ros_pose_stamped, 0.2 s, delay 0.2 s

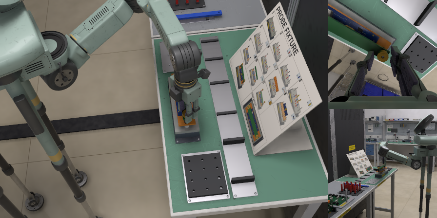R 536 -322 928, 0 0 -100, 17 -99 0, 38. Camera 201 -952 1918, 23 55 -81, 89 -45 -6
pose: {position: {x: 0.5356, y: -0.3218, z: 0.9277}, orientation: {x: 0.997, y: 0.083, z: 0.001, w: 0.001}}
gripper: {position: 0.0381}

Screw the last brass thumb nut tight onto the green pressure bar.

pose: {position: {x: 0.5348, y: -0.3216, z: 0.9273}, orientation: {x: 0.887, y: 0.461, z: -0.001, w: 0.000}}
gripper: {position: 0.0002}
